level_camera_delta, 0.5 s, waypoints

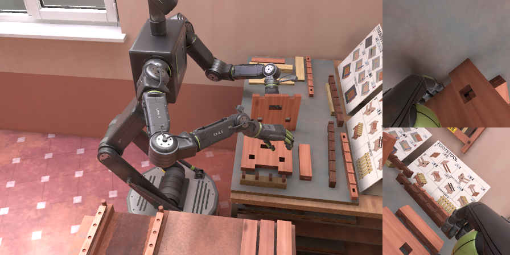R 288 1033 1084, 34 94 4, 93 -34 12, 37, tips 15 21 124, 21 73 126, 4 72 125, -12 73 121, -28 75 109. L 324 1100 1341, -8 -2 -100, 1 -100 2, 91, tips 15 5 125, 21 -101 125, 3 -101 125, -13 -101 122, -28 -95 107. Base. Camera 1972, -3 65 76, 100 4 0

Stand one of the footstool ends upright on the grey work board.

R500500500t500499500m500501500r500500500l500500500 L500501500500500500505t499504500i500496500m500497500r500496500l500497499 B500500500
